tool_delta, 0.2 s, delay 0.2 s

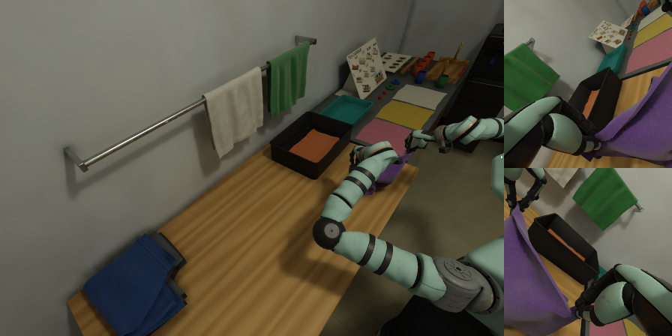R 562 667 771, -14 98 17, -54 -21 81, 0, tips 11 32 105, 18 39 104, 7 44 106. L 343 674 717, -1 98 22, 15 22 -96, 0, tips 12 -31 106, 18 -43 106, 2 -43 106. Base. Camera 1644, -6 68 73, 100 9 0

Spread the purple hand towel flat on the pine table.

R494517454493502504500t506532484i497483490m497488493 L505491457506501497500t505465481i497524487m502512493
